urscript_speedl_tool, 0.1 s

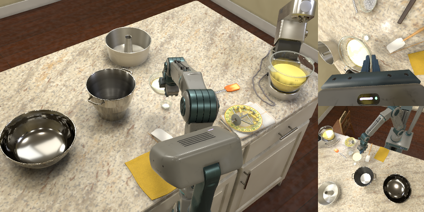R 91 1091 1259, -7 90 42, 16 43 -89, 6. Camera 1312, 4 68 73, 100 -5 0

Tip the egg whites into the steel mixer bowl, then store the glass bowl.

speedl(in_tool([-0.081, -0.100, 0.007, -0.01, -0.31, -0.66]), a=5)
rq_move(255)
